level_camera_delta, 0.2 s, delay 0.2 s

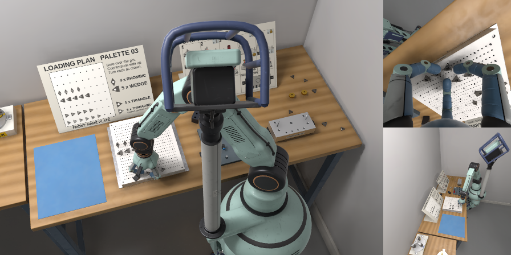R -175 1369 717, -1 100 0, -69 -1 73, 28, tips 0 -22 132, 19 11 133, -19 11 133. Base. Camera 1409, 0 83 56, 100 1 0

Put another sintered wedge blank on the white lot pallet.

R578470527500500500499t500500500i500500500m500500500 B500500500
